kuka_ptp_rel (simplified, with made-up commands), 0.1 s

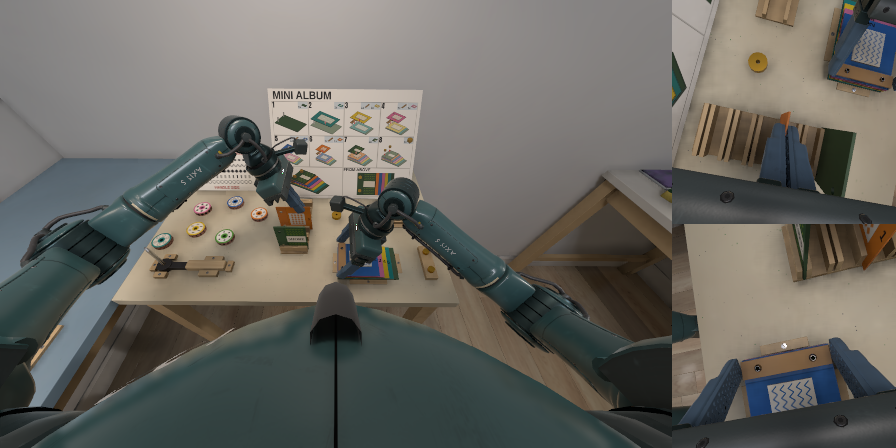R joints 35 23 -47 110 -122 91 -30, 394 -15 836, 0 46 -89, 100 0 0, 88. L joints 58 32 -54 91 -101 88 -41, 498 91 895, 0 -41 -91, -100 0 0, 1. Torso joints 370. Base. Head 0 50. Camera 106 0 1294, 64 0 -76, 0 -100 0

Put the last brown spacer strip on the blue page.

R: GRIP(81.6)
L: GRIP(0.0)
